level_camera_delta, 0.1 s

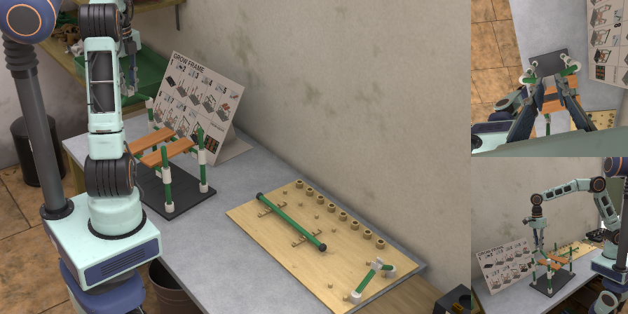R -351 834 1651, 1 100 1, 71 -1 71, 24. Base. Camera 2012, -1 56 83, 100 1 0

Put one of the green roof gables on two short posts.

R500501500499500501514 B500500500
